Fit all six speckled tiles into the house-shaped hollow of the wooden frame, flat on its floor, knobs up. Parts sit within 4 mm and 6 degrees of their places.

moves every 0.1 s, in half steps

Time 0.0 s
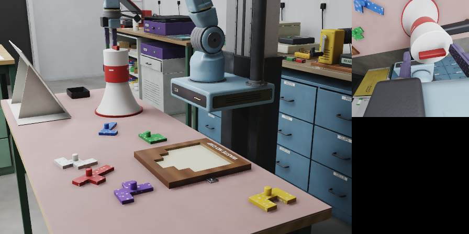C517 R445545633501600500454500589072e504449667

hold
R499492496
R495478493
R495472491
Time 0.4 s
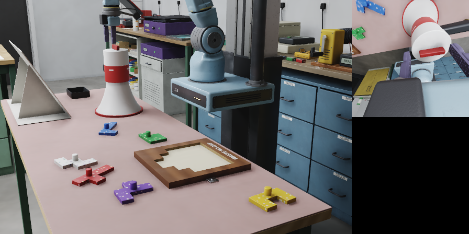C517 R445542632501600500454500589072e505448667

R497472491
R497480492
hold
hold
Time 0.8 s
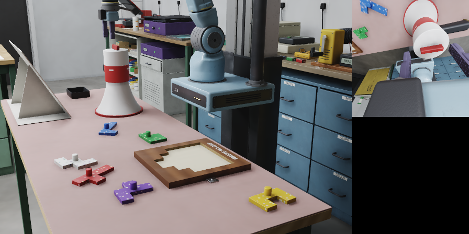C517 R444539631501600500454500589072e506448667

hold
hold
B500504500
B500514500
B500527500
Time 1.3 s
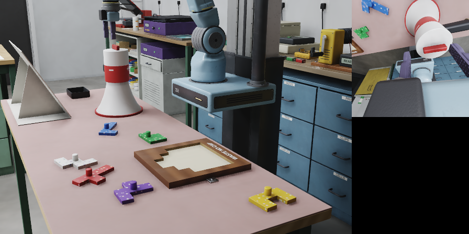C517 R446539628501600500454500589072e507448665

B500540500
B500549500
B501556500
B501558500
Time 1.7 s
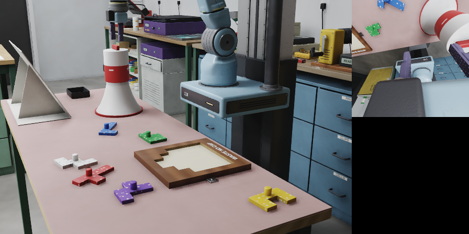C517 R455539611501600500454500589072e516448647

B500558499
B500555499
B500547500
B500538500
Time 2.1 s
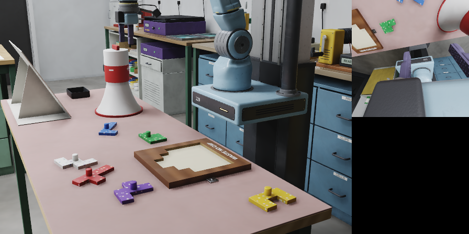C517 R467539588501600500454500589072e527448626

B500525500
hold
hold
hold
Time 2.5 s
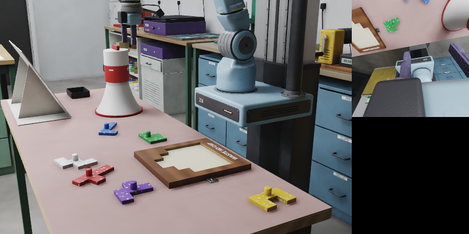C517 R468539584501600500454500589072e530448620

hold
hold
hold
R493510498500510500460
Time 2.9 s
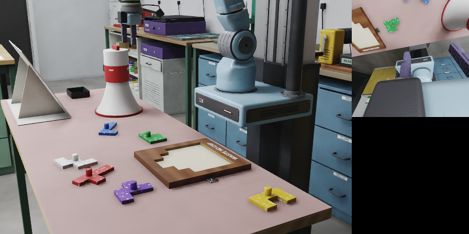C517 R468539584501600500455500589072e529448620

R484522497500524500460
R471544495500544500460
R462564494500562500466
R452588491498576501500
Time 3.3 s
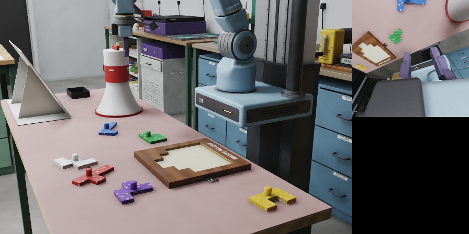C517 R461550583501600500491500600032e522452616

R448606491498582501500
R446622491500584500500
R446626491500584500500
R449620493501584502500
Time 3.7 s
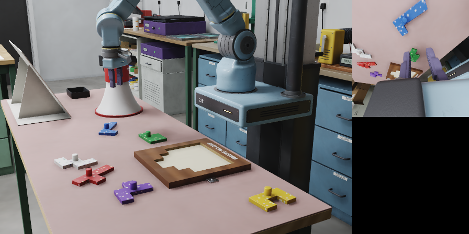C517 R450576581501600500552500585030e505464603

R449614493501582502500
R457596492499568503500
R466576495498554501500
R480550498498532501500
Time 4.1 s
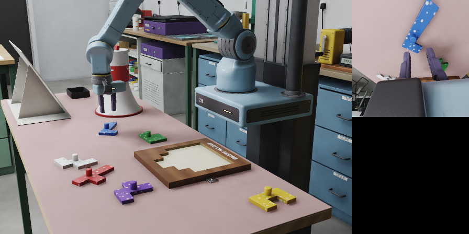C517 R441596580501600500585499552030e492480593

R491530499500514500500
R497512499
hold
hold
hold
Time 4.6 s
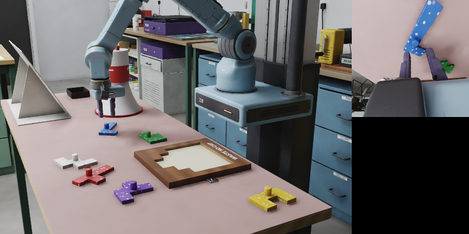C517 R441598580501600500587500550030e490483591

R501504504
R501510508
R501516508
R500520506501500502500
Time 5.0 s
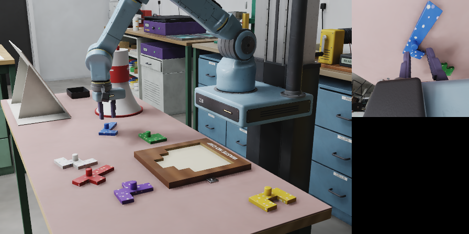C517 R441600581501600500587499550030e489484591

R501530504
R501538502
R500534500
R500522500
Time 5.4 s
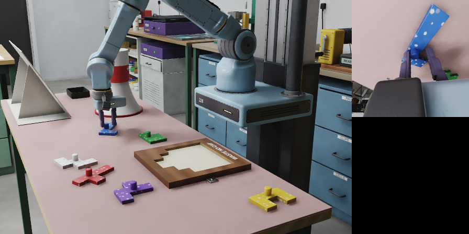C517 R441608581500600500587500550030e486489591

R502512499
R500504500
hold
R500500500500500500470
R500500500
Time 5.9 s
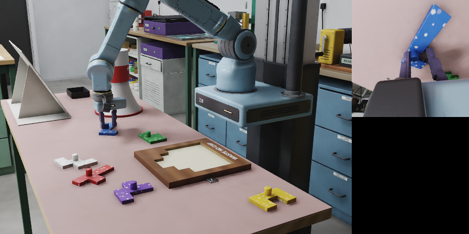C517 R441609581500600500587500550030e486490590

hold
hold
hold
hold
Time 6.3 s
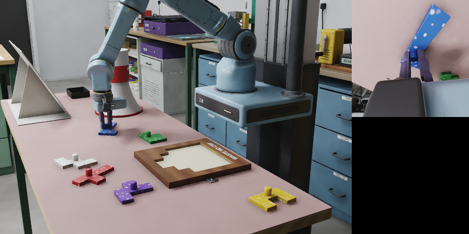C517 R441609581500600500587500550014e486490590

hold
hold
R500480500
R499460498
R506442494500496500500
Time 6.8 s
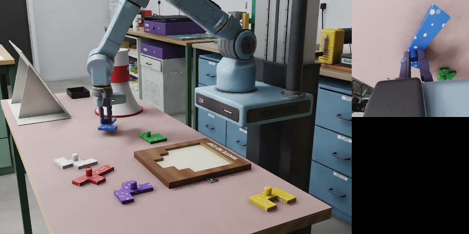C517 R441603581500600500587500550014e488487591

R516440486500488500500
R536454470500476500500
R556478448500462500500
R573494432502448499500
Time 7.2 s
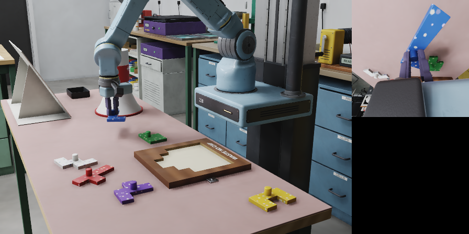C517 R451595573500600500573500568014e496479590

R585498421500440500500
R588500418500440500500
R588500418500440500500
R590500417502438499500
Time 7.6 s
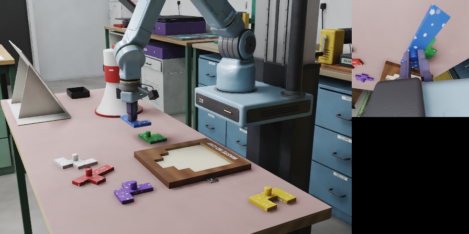C517 R470595555499600500535500594014e505476583

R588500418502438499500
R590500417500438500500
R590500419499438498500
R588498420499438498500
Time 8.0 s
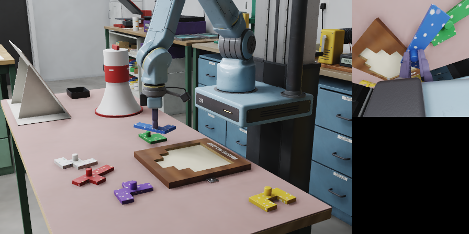C517 R489595538500600500488500599014e515475575

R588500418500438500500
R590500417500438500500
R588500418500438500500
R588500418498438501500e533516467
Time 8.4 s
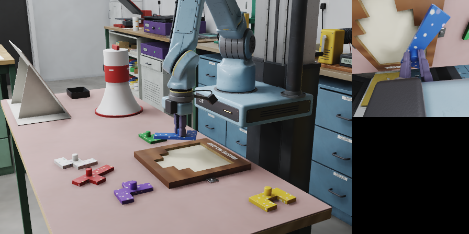C517 R509595520500600500444500583014e523478567

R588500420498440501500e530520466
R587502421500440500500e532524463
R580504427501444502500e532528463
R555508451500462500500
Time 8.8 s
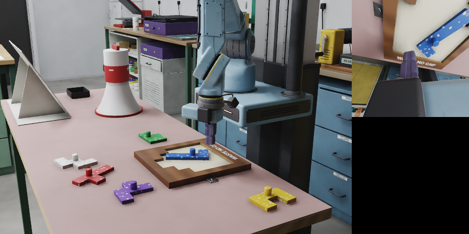C517 R525595505500600500416500555000e530483559

R522504479
hold
hold
R492500507500506500530
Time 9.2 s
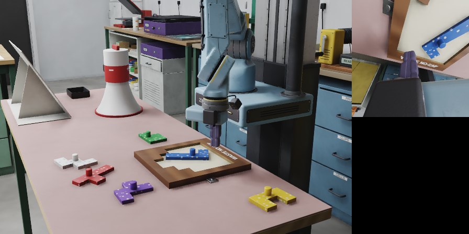C517 R528596503500600500413500549000e531484558

R482500515500516500500
R465500527500530500500
R454500537500540500500
R452500538500540500500
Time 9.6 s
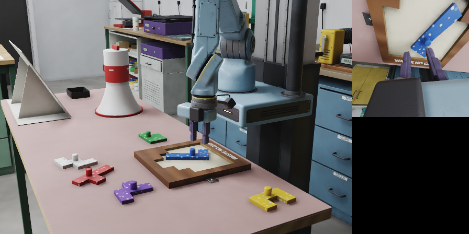C517 R520596509500600500427500569030e529482560

R462502530500532500500
R475516519500520500500
R488526508500510500500
R497520503
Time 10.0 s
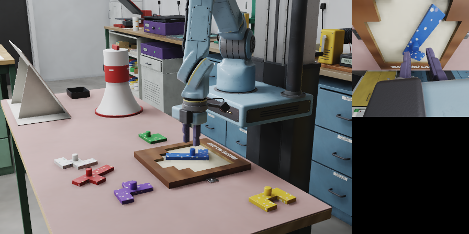C517 R515600513500600500437500578030e527483561

hold
hold
R500502500
hold
R499508503
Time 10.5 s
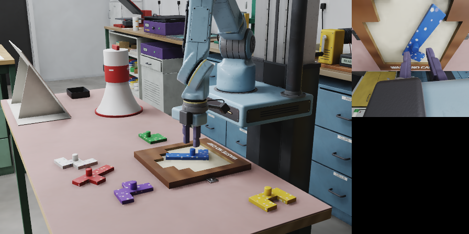C517 R515600513500600500437500578030e527483560

R499516503
R499524503
R500526500
R500520500
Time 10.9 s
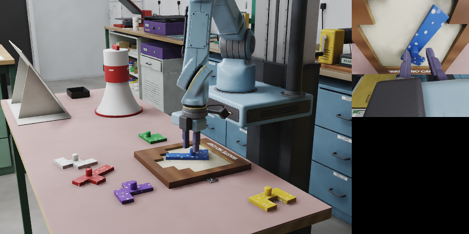C517 R515604513500600500437500578030e526486558

R500514500
R500508500
hold
hold
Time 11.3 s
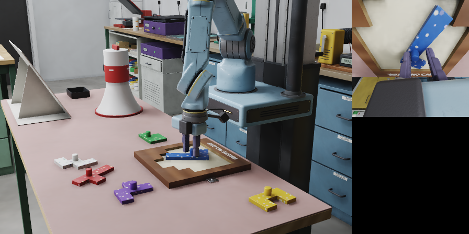C517 R515607513500600500437500578030e526487557

R500498500500500500470
hold
hold
hold
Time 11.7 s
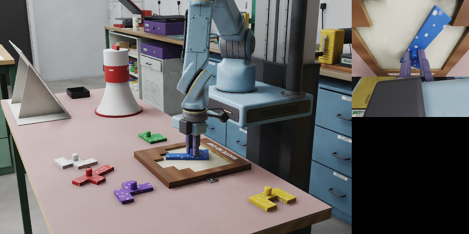C517 R515606513500600500437500578015e526487557

hold
hold
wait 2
R500484500
R502468499500498500500
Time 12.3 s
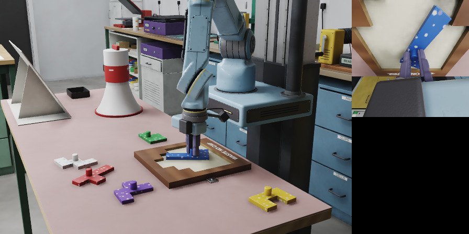C517 R515605513500600500437500578015e526487558

R505452496500496500500
R511450490500490500500
R524462479500476500500
R541482466500464500500
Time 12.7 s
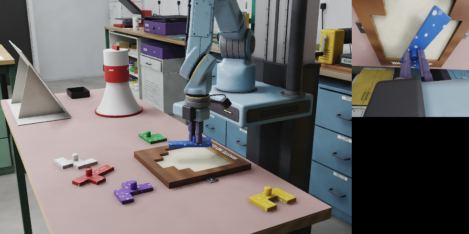C517 R518596511500600500430500571015e528481561

R552496454500454500500
R555502451500450500500
R547510460500458500500
R533518473500470500500
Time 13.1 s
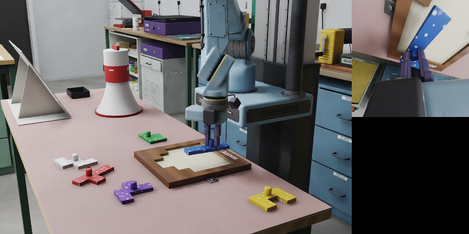C517 R529596501500600500410500544015e531485557

R518522485500484500500
R506524494
R499520498
R498514501
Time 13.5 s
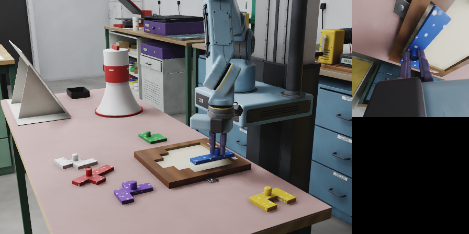C517 R531600499500600500407500537015e532489554

R500508500
R500502500
hold
hold
R498502501
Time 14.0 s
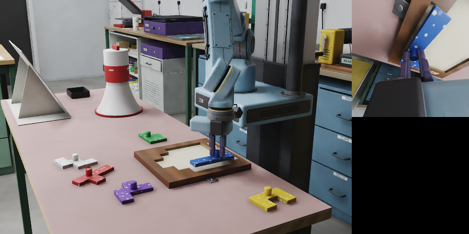C517 R531602499500600500407500537015e532489554

R498504501500498500500
R498508501
R498510501
R499512498
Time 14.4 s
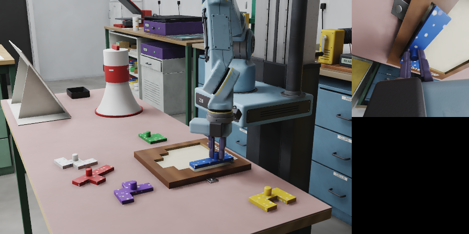C517 R531603500500600500407500536015e531490553

R499510498
R502510499
R504510499500502500500
R503508497
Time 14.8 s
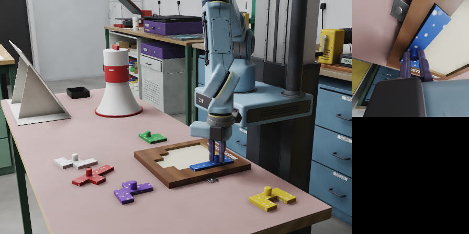C517 R531606499500600500407500537015e531492552

R501506497500500500510
hold
hold
hold
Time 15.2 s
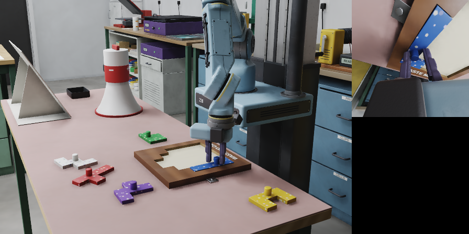C517 R531606499500600500407500537025e531493551

hold
R500500500500500500490
hold
hold
hold
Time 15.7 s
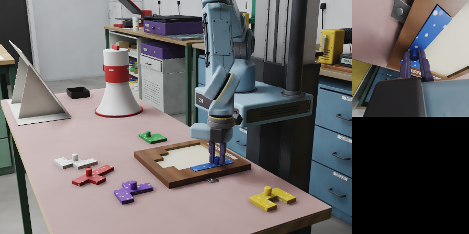C517 R531606499500600500407500537016e531493551

R500500500500500500497
hold
R500500500500500500496
R500500500500500500509
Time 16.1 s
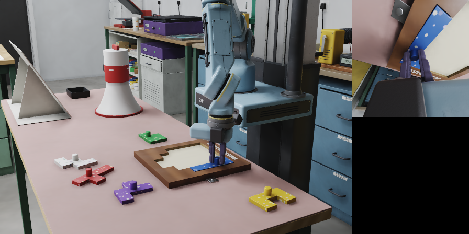C517 R531606499500600500407500537015e531493551

R500500500500500500510
R500500500500500500509
hold
hold
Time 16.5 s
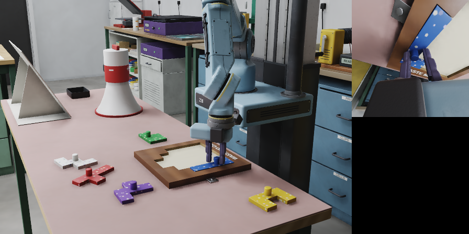C517 R531606499500600500407500537024e531493551

R500494500
R502484499
R500472500
R496464501
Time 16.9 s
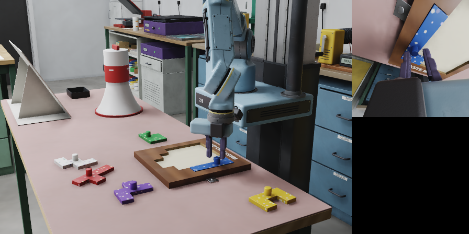C517 R531602499500600500407500537024e532491553

R478468504500500500506
R453480506
R423492510
R399498514
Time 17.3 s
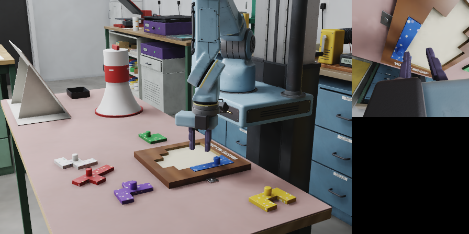C517 R519598500500600500407500537030e526488557

R383500518
R379500517
R379500517501500502500
R379500517
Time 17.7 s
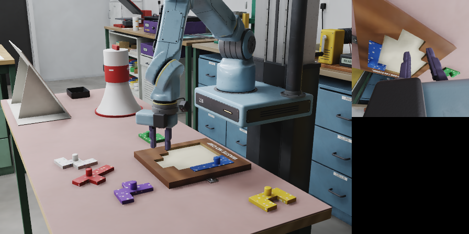C517 R492598504500600500407500537030e512492562

R377500518
R379500517
R379500517500498500500
R379500517
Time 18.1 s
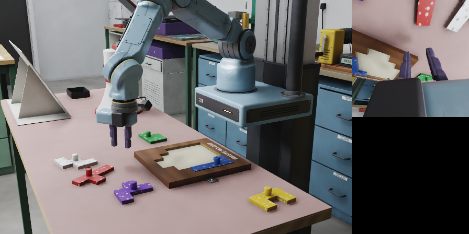C517 R466598508500600500407500536030e499499566

R377500518
R381500517
R393500515
R412502514
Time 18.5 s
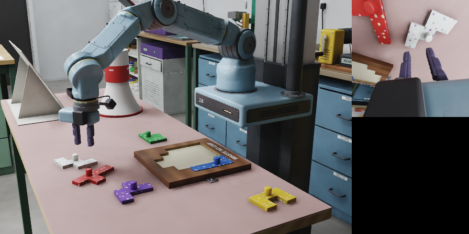C517 R441598511500600500407500536030e488512570

R441510508
R472522504
R489524500
hold
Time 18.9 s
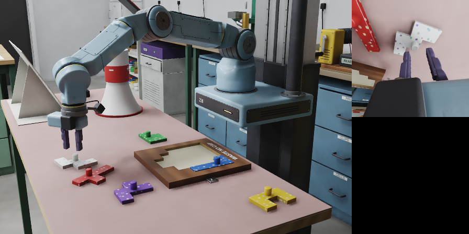C517 R435602512500600500407500536030e485521569

hold
hold
hold
R500508500
R499518498
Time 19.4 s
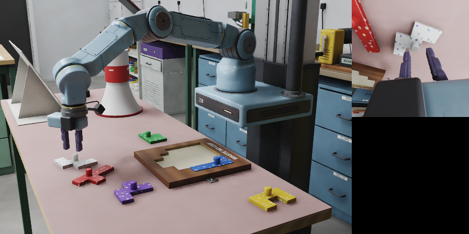C517 R435602512500600500407500536030e485522569

R499526498
R499528498
R500524500
R500516500
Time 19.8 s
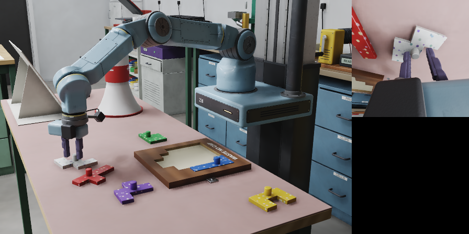C517 R435608511500600500407500536030e484526569

hold
R500502500
R500502500500500500470
hold
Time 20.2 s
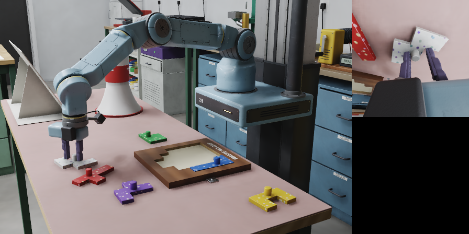C517 R435609512500600500407500536028e484526568

R500500500
hold
hold
hold
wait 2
